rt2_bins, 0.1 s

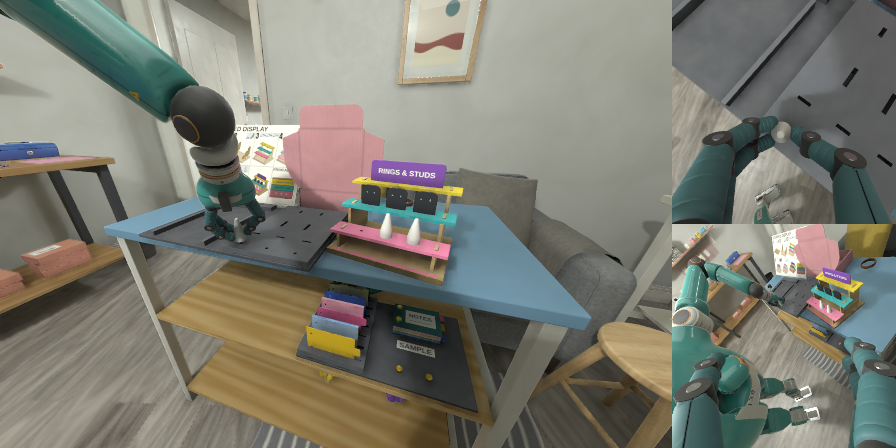R 382 -94 411, -8 83 -55, 88 -20 -43, 126, tips 0 -75 146, 12 74 147, -12 74 147. L 323 510 54, 21 41 -89, 88 -47 -1, 13, tips 0 14 145, 12 -15 146, -12 -17 146. Base. Head 46 23. Camera 172 66 251, 64 66 -40, 72 -70 0

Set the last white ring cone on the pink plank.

0 128 128 128 128 128 128 0 128 128 128 128 128 128 128 128 128 132 124 134 128 128 128 255 128 128 128 128 128 128 128 128 128 128 128 128 128 128
